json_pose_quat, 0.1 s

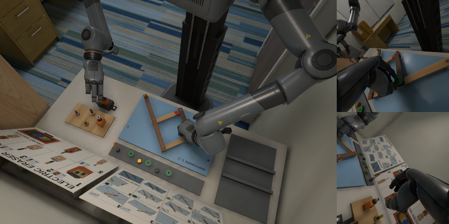R 536 -119 987, 46 11 -88, 58 71 39, 30, tips 17 23 123, 26 70 124, 6 70 124, -13 40 67. L 425 254 880, 2 -1 -100, 32 95 0, 4, tips 15 -39 121, 25 -65 125, 6 -55 121, -14 -43 56. Base. Camera 752 357 1696, -40 -26 -88, -58 82 3
{"right": {"position": [0.536, -0.119, 0.987], "rotation": [0.201, 0.351, 0.904, 0.138], "gripper": 0.030, "thumb": [0.017, 0.023, 0.123], "index": [0.026, 0.070, 0.124], "middle": [0.006, 0.070, 0.124], "ring": [-0.013, 0.040, 0.067]}, "left": {"position": [0.425, 0.254, 0.880], "rotation": [0.010, 0.165, 0.986, -0.003], "gripper": 0.004, "thumb": [0.015, -0.039, 0.121], "index": [0.025, -0.065, 0.125], "middle": [0.006, -0.055, 0.121], "ring": [-0.014, -0.043, 0.056]}, "base": [0.000, 0.000, 0.000]}

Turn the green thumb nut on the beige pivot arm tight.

{"right": {"position": [0.533, -0.117, 0.989], "rotation": [0.203, 0.351, 0.904, 0.138], "gripper": 0.031, "middle": [0.006, 0.071, 0.124]}, "left": {"position": [0.413, 0.260, 0.878], "rotation": [-0.002, 0.220, 0.975, -0.001], "gripper": 0.007, "thumb": [0.017, -0.031, 0.124], "index": [0.025, -0.061, 0.125], "middle": [0.006, -0.062, 0.125], "ring": [-0.014, -0.041, 0.064]}}
